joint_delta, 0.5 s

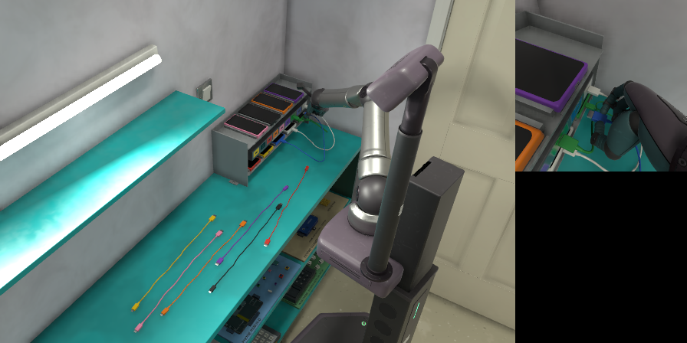R joints 53 66 31 62 101 -27 -78, 661 -454 923, 42 8 -90, 19 -98 0, 5, tips 18 33 106, 18 60 108, 7 45 62, -10 43 56, -22 42 51. Torso joints 722. Base. Camera -439 1069 2165, 52 -57 -64, -73 -68 1

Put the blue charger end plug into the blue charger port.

R459499449497435517592495t500503498i501495498m500500500r500499500l501500500
